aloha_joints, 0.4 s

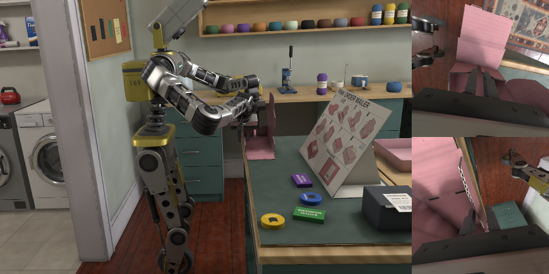R joints 52 40 -71 111 72 -70 -26, 377 -54 910, 0 44 -90, -100 0 0, 24. L joints 57 26 -67 101 57 -99 -24, 437 82 930, 9 0 -100, 100 2 9, 15. Torso joints 479. Base. Camera 323 -1507 1375, -7 95 -30, 100 6 -5
[0.998, 0.447, -1.169, 1.754, 0.997, -1.734, -0.413, 0.14, 0.906, 0.700, -1.238, 1.945, 1.263, -1.225, -0.456, 0.21, 0.479, 0.000, 0.000, 0.000]

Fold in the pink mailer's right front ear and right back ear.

[0.994, 0.445, -1.173, 1.749, 0.997, -1.730, -0.415, 0.15, 0.915, 0.850, -1.166, 2.093, 1.317, -1.249, -0.368, 0.21, 0.478, 0.000, 0.000, 0.000]
